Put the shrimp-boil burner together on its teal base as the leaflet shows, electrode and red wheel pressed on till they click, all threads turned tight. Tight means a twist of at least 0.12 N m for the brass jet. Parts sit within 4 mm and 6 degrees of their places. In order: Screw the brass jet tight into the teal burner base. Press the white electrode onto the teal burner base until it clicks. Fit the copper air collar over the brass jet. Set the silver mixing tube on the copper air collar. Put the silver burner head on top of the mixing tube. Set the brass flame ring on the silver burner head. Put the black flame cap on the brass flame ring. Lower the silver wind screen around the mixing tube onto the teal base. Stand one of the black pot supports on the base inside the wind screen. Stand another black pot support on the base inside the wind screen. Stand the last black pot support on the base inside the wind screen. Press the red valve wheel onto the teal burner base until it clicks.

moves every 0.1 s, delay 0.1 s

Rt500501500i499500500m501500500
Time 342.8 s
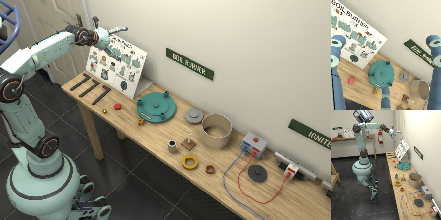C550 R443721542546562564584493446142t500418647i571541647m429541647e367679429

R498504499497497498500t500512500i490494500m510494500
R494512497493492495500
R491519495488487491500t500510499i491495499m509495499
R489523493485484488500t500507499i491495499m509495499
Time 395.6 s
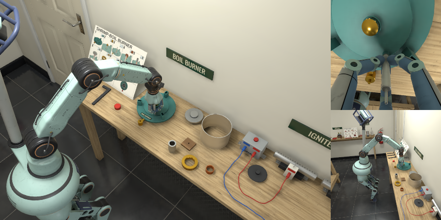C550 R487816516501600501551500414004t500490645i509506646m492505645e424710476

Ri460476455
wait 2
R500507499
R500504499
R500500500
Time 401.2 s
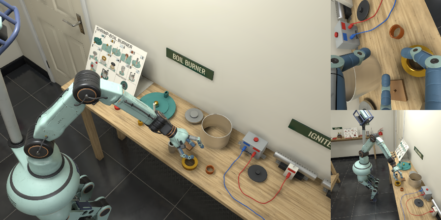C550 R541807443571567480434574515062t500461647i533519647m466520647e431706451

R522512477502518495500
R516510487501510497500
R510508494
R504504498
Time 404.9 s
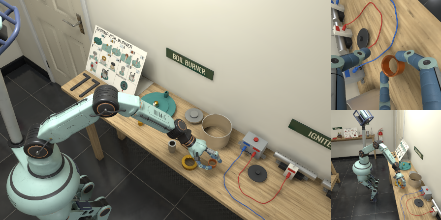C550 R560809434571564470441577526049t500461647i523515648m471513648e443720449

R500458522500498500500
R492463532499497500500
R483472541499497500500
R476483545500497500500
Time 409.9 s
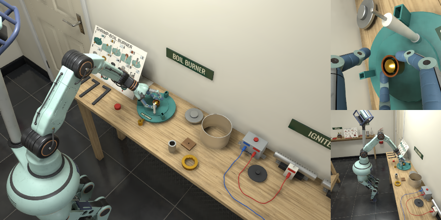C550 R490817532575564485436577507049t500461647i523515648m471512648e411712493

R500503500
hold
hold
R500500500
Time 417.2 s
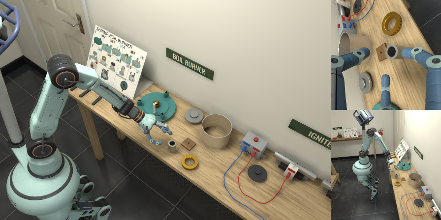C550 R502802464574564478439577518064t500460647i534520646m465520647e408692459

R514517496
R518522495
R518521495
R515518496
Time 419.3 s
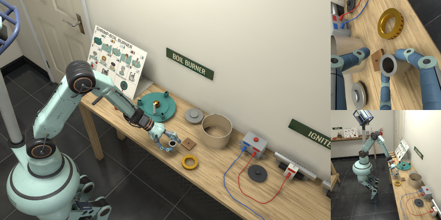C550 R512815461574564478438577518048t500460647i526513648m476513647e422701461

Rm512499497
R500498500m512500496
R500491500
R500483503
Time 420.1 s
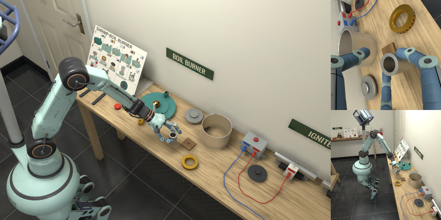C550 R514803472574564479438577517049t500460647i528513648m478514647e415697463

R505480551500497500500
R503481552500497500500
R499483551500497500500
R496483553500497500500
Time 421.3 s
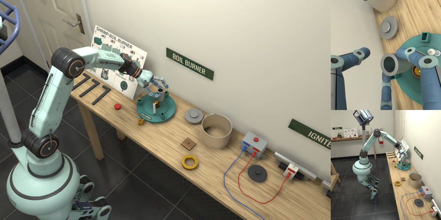C550 R494791531576564487437577510049t500460647i528513648m478514647e405700482

R487518506
R496513502
hold
R500502499
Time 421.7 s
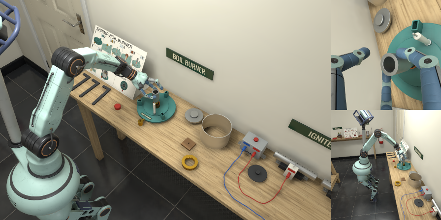C550 R490797533576564487437577510049t500460647i528513648m478514647e405702485

R500500500
hold
hold
R501501500
R501503501
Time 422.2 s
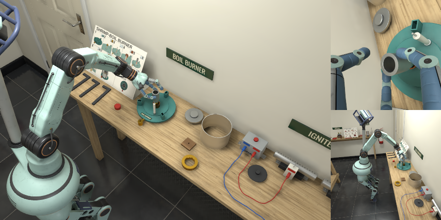C550 R491798533576564487437577510049t500460647i528513648m478514647e405702485

R501505502
R500505501
R500505500501500499500
R500505500
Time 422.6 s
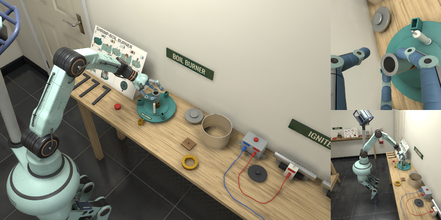C550 R491800533576564488437577511049t500460647i528513648m478514647e406703486

R500505500
R500505500
R500505500
R500504500
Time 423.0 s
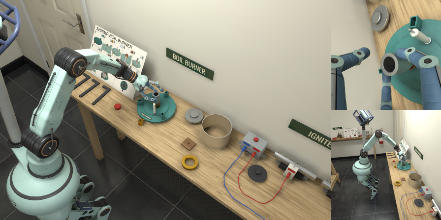C550 R491802533576563488437577511049t500460647i528513648m478514647e406704487

R500504500
R500505500
R500505500
R500504500
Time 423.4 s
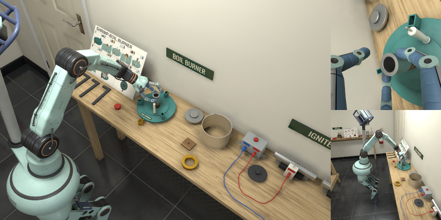C550 R491804533576563488437577511049t500460647i528513648m478514647e407705488

R500503500
R500503500
hold
hold
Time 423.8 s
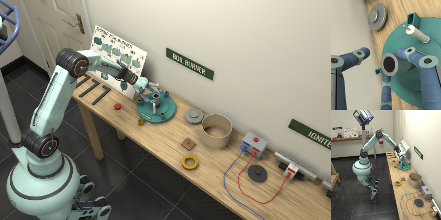C550 R491805533576563488437577511048t500460647i529512648m479514647e407706488

hold
Ri495499499m500499500
Ri499500500m501500500
Rt500498500i502501500m499501500
Rt500496500i504502500m498502500
Rt500499500
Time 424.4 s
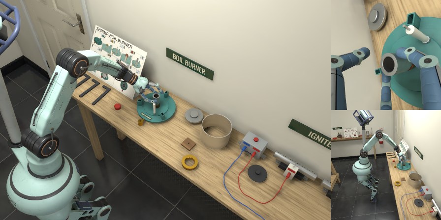C550 R491805533576563488437577511051t500459647i530513648m477514647e407706488

Rt500503500
Rt500505500i504504499m493504500
Ri502504499
Ri500504499
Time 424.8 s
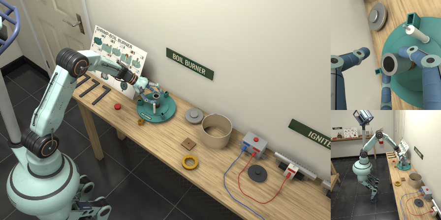C550 R491805533576563488437577511056t500461647i534516648m472517647e407706488

Ri499502499m497501499
Ri499501499
hold
hold
R497493500t500494500i505503500m494503500
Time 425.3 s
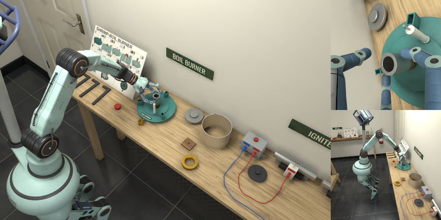C550 R491805533576563488437577511059t500462647i533518647m468519646e407706488

R493485499500499500500t500482500i515509500m484508500
R491476492500498500500t500472500i525514500m475514500
R492471482500496500500t500472500i528516500m472516500
R500475468500496501500t500479499
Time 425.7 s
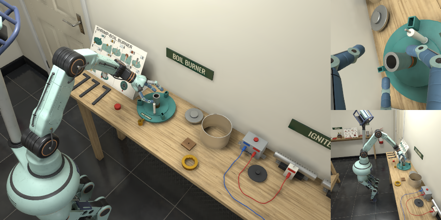C550 R488797531577563490437577509102t500440647i551529647m449529647e403699481

R509483457499497502500
R522491457499497501500
R533498464t500499500
R542506475500497500500
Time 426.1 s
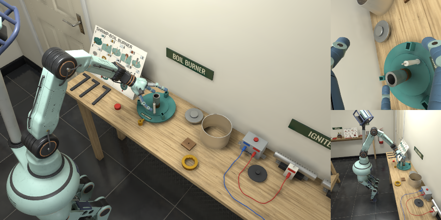C550 R494791514576564494436576505135t500424646i565537647m435538647e402693470

R548511486500495500500
R548515497500494500500
R548518504500493500500
R546519510500492499500
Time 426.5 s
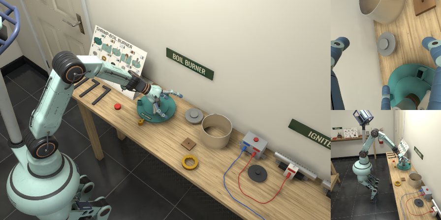C550 R514797510576565499435576501135t500424647i565537647m435538647e415700472

R544519512501492499500
R537519511501493499500
R528518509500495499500
R518513506
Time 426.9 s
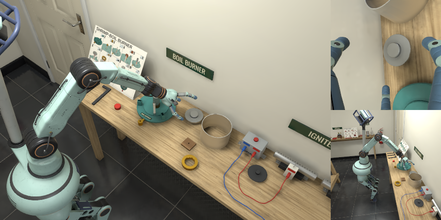C550 R532805514576565507435576494135t500424647i565537647m435538647e426711475

R510509504
R504504502501500499500
hold
R500500500
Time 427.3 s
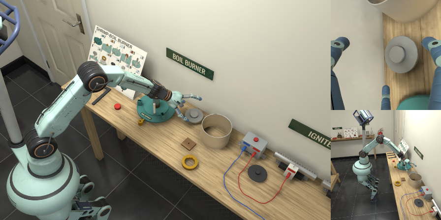C550 R535808515576564508436577494135t500424647i566537647m435538647e428714475

hold
R501501500
R504505501
R508511501
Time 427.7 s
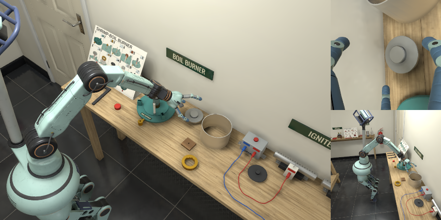C550 R536808515576564508436577494135t500424647i566537647m435538647e429715476

R515518502
R520522503
R520522503
R517519502
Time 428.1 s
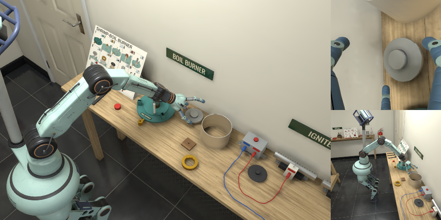C550 R542817516576564508436577494135t500424647i565537647m435538647e435724478

R511513501
R507507501
R503503501
hold
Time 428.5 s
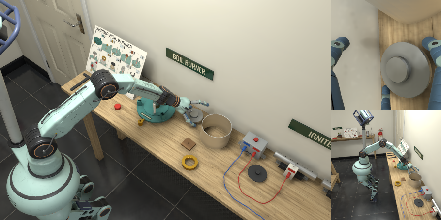C550 R547822516576564508436577494135t500424647i565537647m435538647e438729478

R500500500
hold
Ri492496500m508495500
Ri490495500m510494500
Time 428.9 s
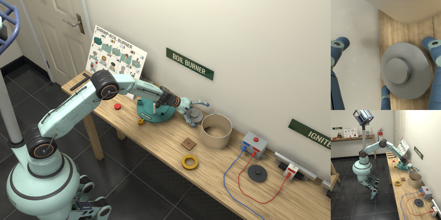C550 R547822516576564508436577494132t500424647i564536647m436537647e438729478

Ri490495500m510494500
Ri490494499m507496500
Ri487493499m512494499
Ri484492500m515493500
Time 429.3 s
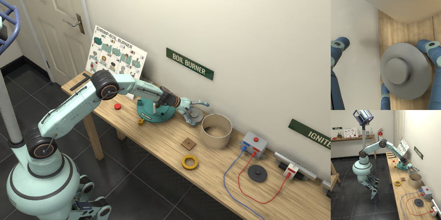C550 R547822516576564508436577494122t500425647i557531646m442532646e438729478

Ri480492500m519493500
Ri476492500m524493500
Ri472493499m529493499
Ri470495499m530494499
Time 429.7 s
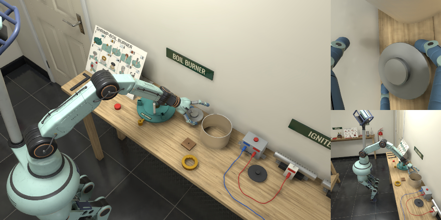C550 R547822517576564508436577494120t500425647i556529646m443530646e438729478

hold
hold
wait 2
R499498500
hold
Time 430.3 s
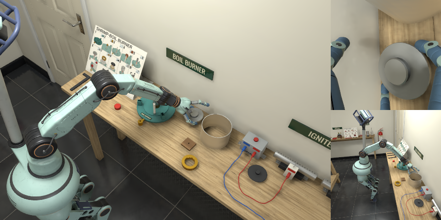C550 R547822517576564508436577494120t500425647i556530646m443531646e438729478

hold
hold
R499492500
R499483499500499500500
R498470499500496499500
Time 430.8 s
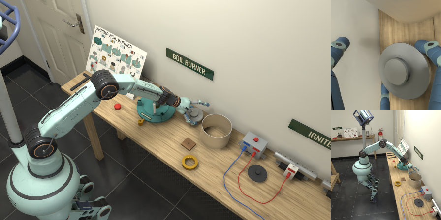C550 R547820517576564508436577494120t500425647i556530646m443531646e437726478

R494463500500492499500
R481463505500487500500
R467469510499483502500
R459476514498480503500
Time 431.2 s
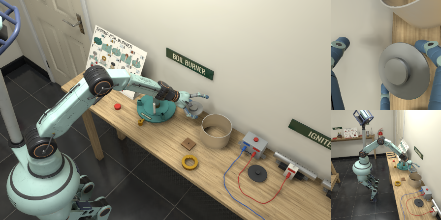C550 R541805519575564520438577484120t500425647i556530646m443531646e429713473

R456480515497479504500
R455484514498478503500
R454484514499477503500i493500501m510499501
R454485514500478502500i489500502m515498502
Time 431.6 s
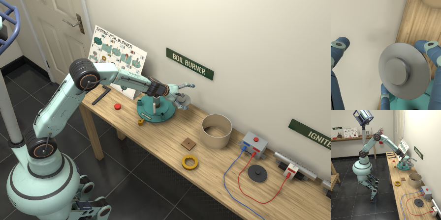C550 R523796526562567539444574463120t500425647i556530646m443531646e419702468

R454486515500478501500i484499502m520498502
R454488516500479501500i479496501m525495501
R456490515500480501500i473493500m529493500
R463495513500484502500i471491500m529492499
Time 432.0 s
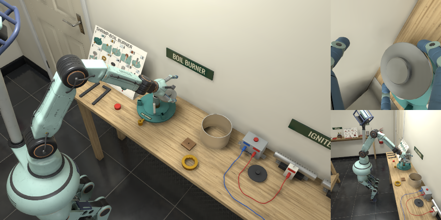C550 R503790533547568557457573447122t500425647i558533646m444532647e411695464

R472501510500490502500
R483507507500494502500
R493508503
R499506500
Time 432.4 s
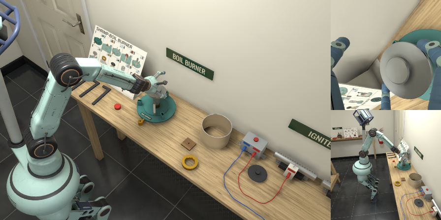C550 R492791537537569562463573442121t500425647i558532646m445532647e409694464

hold
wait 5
R500500500
hold
hold
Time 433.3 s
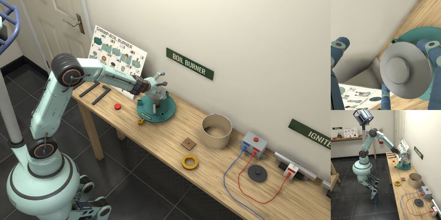C550 R492792537537569562463573442121t500425647i558532646m445532647e410694464

hold
R499501499
R499503499501500499500
R499504500
R499504500501500500500
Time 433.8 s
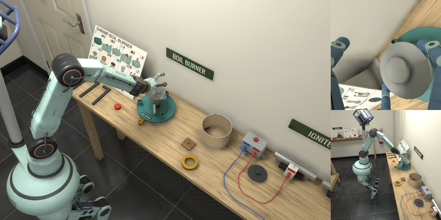C550 R492794537538568563464574443121t500425647i558532646m445532647e410695464

R499504500
R499504499
R499503499
R499503499
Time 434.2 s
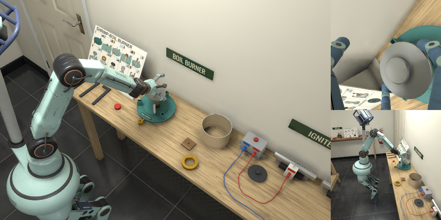C550 R492795537537567564464574443121t500425647i558532646m445532647e411695465

R499502500
R499502500
R499503499
R499503499
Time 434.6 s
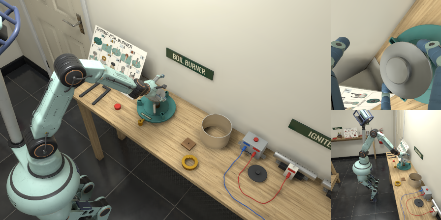C550 R492797536537567564464574443121t500425647i558532646m445532647e412696465

R499502499
R499503500
hold
hold
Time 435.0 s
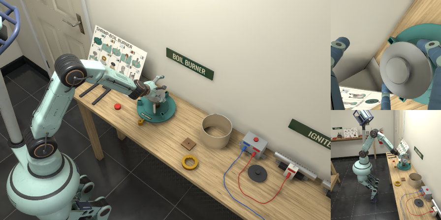C550 R492798536537567564464574443121t500425647i558532646m445531647e412696466

hold
R500501500i486496501m502499500
Ri500500501m500500501
Rt500498500i502502500m499502500
R499500500t500495500i504503500m499503501
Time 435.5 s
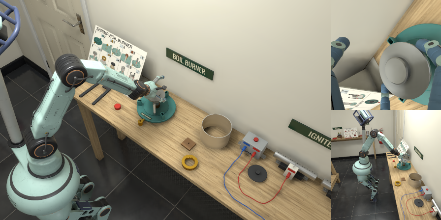C550 R492798536537567564464574443124t500424647i560532647m442532647e412696466

Rt500493500i509507500m490507500
Rt500498500i509507500m490507500
Rt500502500i505504500m493504499
Ri500501500
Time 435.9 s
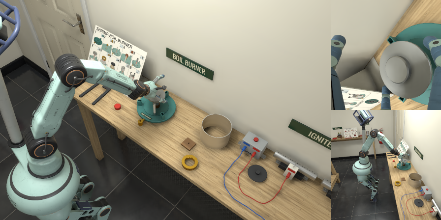C550 R491798536537568564464574443141t500421647i568539647m432539647e412696466

Rt500502500
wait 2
R498492497t500506500i495497500m505497500
R497484492t500512500i490494500m511494500
R498477480501501500500i490495500m510494500
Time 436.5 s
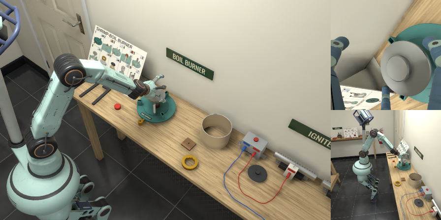C550 R491795535538567564464574443128t500428647i562536647m438536647e410694464

R501475469501503500500t500508500i491495500m509495500
R508481459500504499500t500505500i497498500m504498500
R515491452500505499500t500504500i497498500m503498500
R518497450500505500500t500505501i486492500m515492500
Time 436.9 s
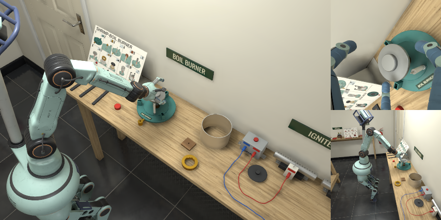C550 R494787518542566562461575446110t500437647i555532647m445531647e405689456

R518499450500505500500t500499500i498499500m501499500
R518501448500506499500t500508500i488493500m511494500
R517504448500507499500t500499499i506503499m494504499
R517506449500507500500
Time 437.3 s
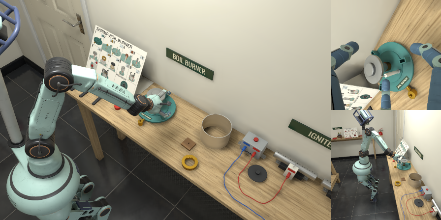C550 R502787495547566559457575450093t500442647i546526647m454527647e407689451

R517508451500506500500m493504500
R518510449500506499500t500499500i503502500
R518511450499507499500
R517513451499507499500
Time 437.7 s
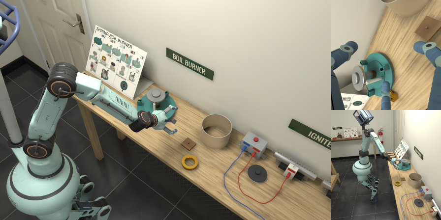C550 R510791474553565554453576455107t500438647i553531647m447531647e413691445

R517515451500507499500
R517517451500506499500
R516519453500506500500
R516521453500506500500
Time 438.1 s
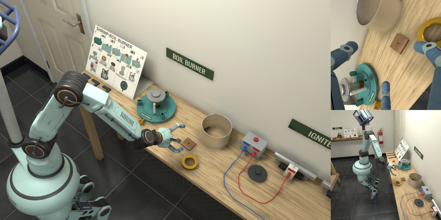C550 R517799452558565549450576459107t500438647i553531647m447531647e421696437

R516522456500505499500
R515521466500504499500
R514520477
R511515490499502500500
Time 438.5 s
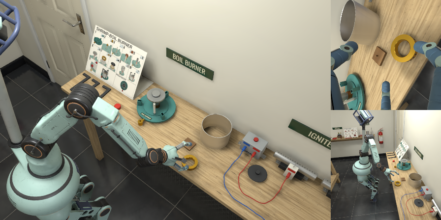C550 R524808437561564547448577463107t500438647i553531647m447531647e430704430

R508510499
R504505502
hold
hold
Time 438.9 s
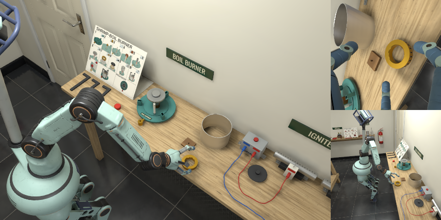C550 R526811437562564545448576463107t500438647i553531647m447531647e432706430

R502505504
R506510507
R512517510
R515522512
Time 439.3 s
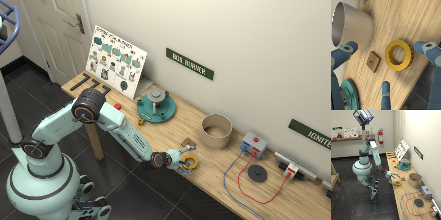C550 R529815439562564545448576462107t500438647i553531647m447531647e436709430

R514522511
R512519510
R509513507
R506508504
